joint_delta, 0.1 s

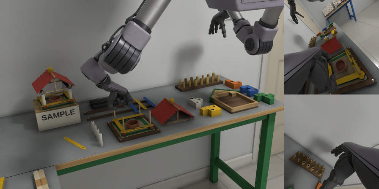R joints 14 -3 117 -2 -94 -1, 511 -258 317, 0 0 -100, 100 0 0, 96, tips 15 -12 123, 26 105 124, 5 106 125, -16 106 122, -40 102 103. L joints -19 44 101 79 -70 -82, 289 389 101, 1 1 -100, -18 98 1, 14, tips 15 -26 109, 23 -67 110, 5 -43 74, -11 -40 66, -27 -37 59. Torso joints 638. Base. Camera -826 727 628, 86 -34 -37, -39 -92 -5

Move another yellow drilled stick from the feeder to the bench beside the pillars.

R500500500499500499500 L502486450510505447500t501501500i500500500m500500500r500500500l500500500
